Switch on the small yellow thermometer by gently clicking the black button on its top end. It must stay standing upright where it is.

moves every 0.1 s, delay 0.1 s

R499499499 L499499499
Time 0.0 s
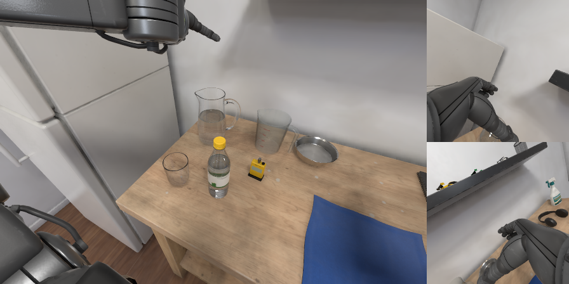C540 R587536299480535592598505520081t513490603i518589604m503590605r489590602l476588586e620540201 L490519365563542565569508428081t513510603i518411604m503411605r489410602l476412586e409502293

Rt506503501i500503499m500501500
Rt531522501i501508497m500508499r500503499
Rt549548489i503521488m500521494r499511496l498504498
Rt544570472i504527481m500528489r497524487l495508494
Rt512576460i504524481m500526486r496526483l492513488
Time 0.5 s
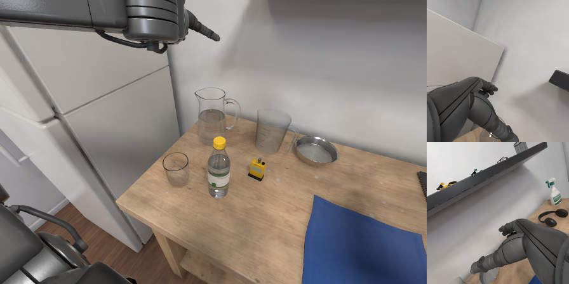C540 R587536299480535592598505520072t552518601i519602598m503603603r489597600l476589585e620540201 L490519365563542565569508428081t513510603i518411604m503411605r489410602l476412586e409502293

Rt490556468i502514486m500519486r497519486l492512488
Ri501503497m500508493r499507493l495507493
Rt489510495i499497503m500501499
Rt495496504i494478517m500477514r500490508l499499501
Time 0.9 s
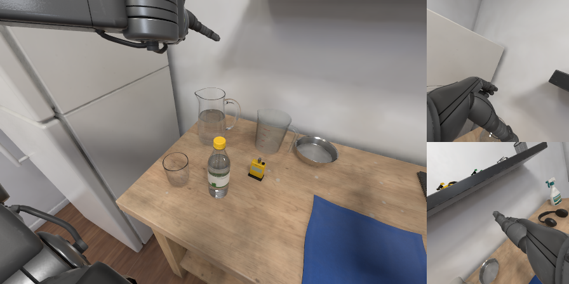C540 R587536299480535592598505520026t553584564i522619584m503626589r486619585l468599576e620540201 L490519365563542565569508428081t513510603i518411604m503411605r489410602l476412586e409502293

Rt493483510i492450524m500439513r502458517l501481510
Rt485471510i494433518m501417483r504425499l508448505
Rt475463501i497445507m502436464r505427467l513436481
Rt476468495m502469465r505456457l511453466
